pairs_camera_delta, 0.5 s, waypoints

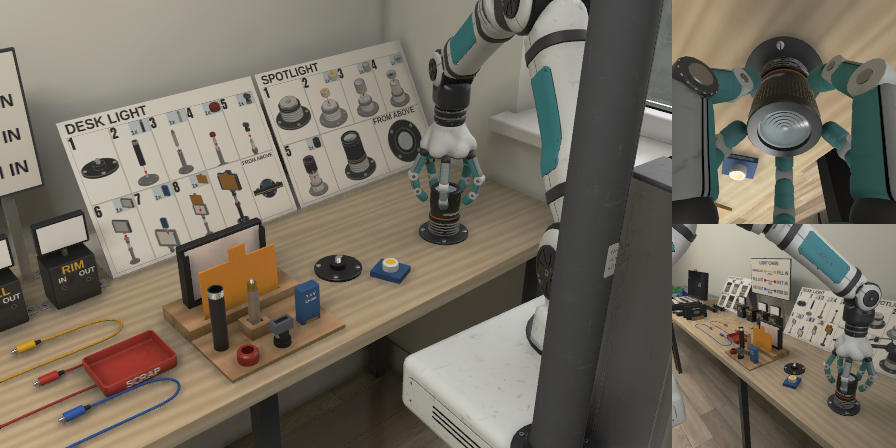R 216 -61 1491, 2 88 47, 40 43 -81, 70, tips 0 -43 147, 41 -13 146, 25 35 146, -25 35 146, -41 -13 147. Base. Camera 753, -2 -88 -48

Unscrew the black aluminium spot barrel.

position x=+0 y=+0 z=+0 rotation rx=+0.4 ry=-4.5 rz=-2.6 grip=-18 thumb thumb_x=+0 thumb_y=+11 thumb_z=+0 index index_x=-8 index_y=+3 index_z=+0 middle middle_x=-4 middle_y=-7 middle_z=+0 ring ring_x=+5 ring_y=-7 ring_z=+0 little little_x=+9 little_y=+4 little_z=+0 | base forward=+0 left=+0 turn_left=+0.0
